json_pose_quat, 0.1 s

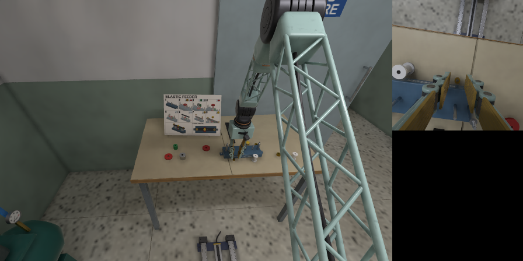R 806 -87 863, 0 0 -100, -1 100 0, 34. Camera 65 205 1670, 78 -5 -63, -6 -100 0
{"arm": {"position": [0.806, -0.087, 0.863], "rotation": [0.002, 0.003, -1.000, 0.000], "gripper": 0.034}}

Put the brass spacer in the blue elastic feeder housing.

{"arm": {"position": [0.809, -0.086, 0.841], "rotation": [0.000, 0.003, -1.000, 0.000]}}
